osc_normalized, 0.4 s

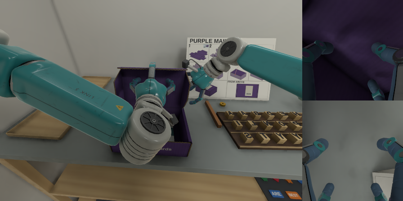R 602 -112 890, 31 49 -82, 72 -68 -14, 94, tips 0 -54 123, 54 0 123, 0 53 123, -54 0 123. L 501 17 984, 100 -3 -2, -2 0 -100, 76, tips 0 45 123, 45 0 123, 0 -45 124, -45 0 124. Base. Head 3 35. Camera 163 5 1147, 82 4 -58, 5 -100 0

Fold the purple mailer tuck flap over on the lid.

[0.000, 0.000, 0.000, 0.000, 0.000, 0.000, -0.48, 0.000, 0.000, 0.000, 0.000, 0.000, 0.000, 0.000, 0.000, 0.000, 0.000, 0.000, 0.000, -0.016, 0.000, 0.098, 0.011, 0.458, -0.004, -0.09, 0.000, 0.000, 0.000, 0.000, 0.000, 0.000, 0.000, -0.004, -0.006, 0.000, 0.000, 0.000, 0.000, 0.000, 0.000, 0.000, 0.000]
